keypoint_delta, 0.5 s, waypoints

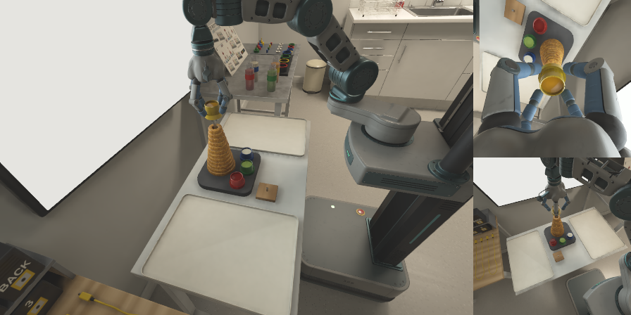R -99 337 619, 0 100 0, -81 0 59, 61, tips 0 -40 157, 40 0 157, 0 40 157, -40 0 157. Base. Camera 632, -4 67 74, 100 6 0

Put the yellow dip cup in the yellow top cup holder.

R509458504503500497495499503t500496501i503500500m500503500r497500500 B500500500
